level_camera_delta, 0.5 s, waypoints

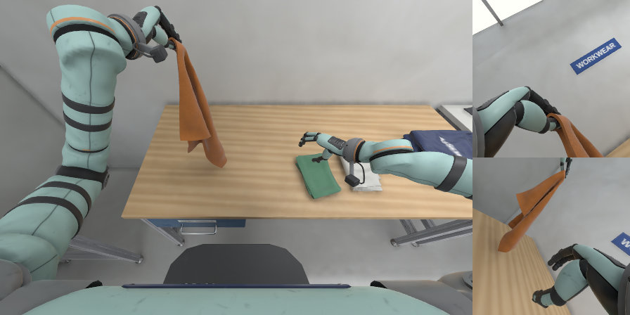R 229 429 343, -26 91 31, -58 -41 70, 50, tips 13 8 104, 18 70 105, 3 70 105. L -142 164 458, 33 72 62, 1 65 -76, 0, tips 13 -31 106, 19 -43 106, 4 -41 106. Base. Head 0 53. Camera 1531, 0 80 60, 100 0 0

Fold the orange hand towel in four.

R500499500t500500500i500500500m500499500 L500499499t502482493i497514494m500506497 B500500500
